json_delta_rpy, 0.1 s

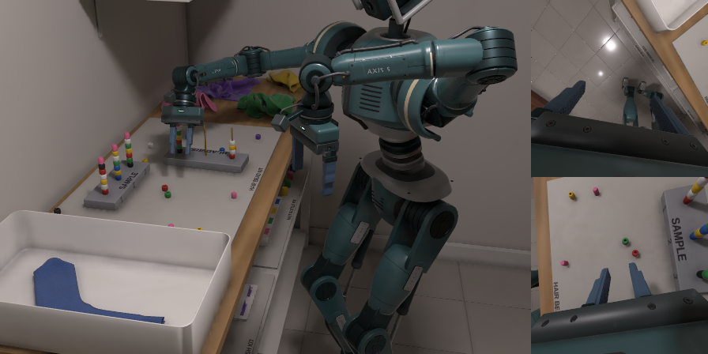R 533 -252 117, 26 43 -86, 86 -52 0, 33. L 428 311 278, 0 0 -100, 0 -100 0, 110. Base. Camera 942 1213 805, -37 -81 -46, -91 41 1

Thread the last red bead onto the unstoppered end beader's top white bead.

{"right": {"position": {"x": 13.9, "y": 3.8, "z": -13.6}, "rotation": {"roll": -0.2, "pitch": 0.1, "yaw": 0.4}}}
